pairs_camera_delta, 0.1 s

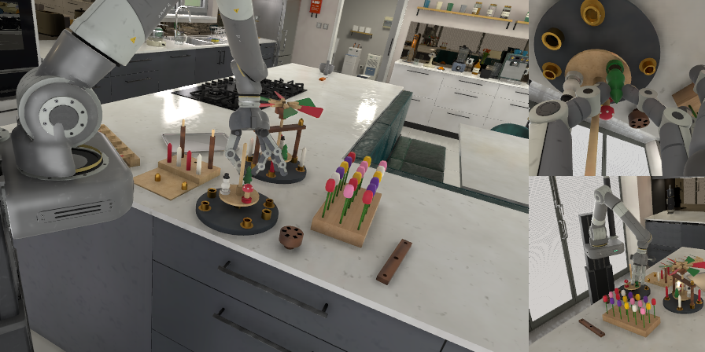R -44 -21 1070, -2 98 21, 97 -4 25, 11, tips 0 -20 175, 30 95 176, 0 15 177, -30 96 176. Base. Camera 569, 14 -89 -43

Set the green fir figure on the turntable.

position x=-1 y=+5 z=+3 rotation rx=-0.4 ry=+0.2 rz=+0.6 grip=-11 thumb thumb_x=+0 thumb_y=+7 thumb_z=-2 index index_x=+0 index_y=+0 index_z=+0 middle middle_x=+0 middle_y=-11 middle_z=-5 ring ring_x=+0 ring_y=+0 ring_z=+0 | base forward=+0 left=+0 turn_left=+0.0
